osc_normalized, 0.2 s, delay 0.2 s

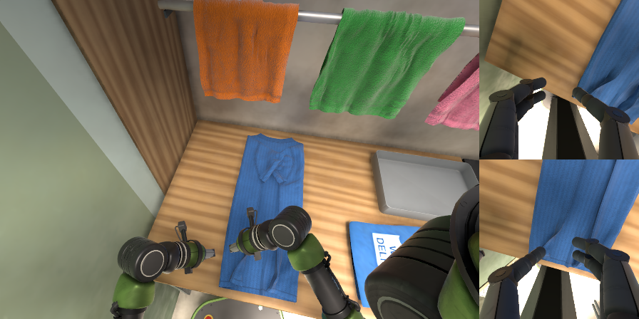R 281 -85 155, 15 0 -99, -1 -100 0, 40, tips 0 -29 145, 12 28 146, -12 28 147. L 283 84 148, 16 0 -99, 0 -100 0, 40, tips 0 29 145, 12 -28 146, -12 -28 147. Base. Head -12 54. Camera 102 -14 864, 57 -12 -81, -20 -98 0

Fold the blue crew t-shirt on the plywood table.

[-0.001, -0.003, 0.000, 0.000, 0.000, 0.000, 0.36, 0.000, 0.000, 0.000, 0.000, 0.000, 0.000, 0.000, 0.000, 0.000, -0.001, -0.003, 0.000, 0.000, 0.000, 0.000, 0.36, 0.000, 0.000, 0.000, 0.000, 0.000, 0.000, 0.000, 0.000, 0.000, -0.033, 0.001, -0.179, 0.000, 0.000]
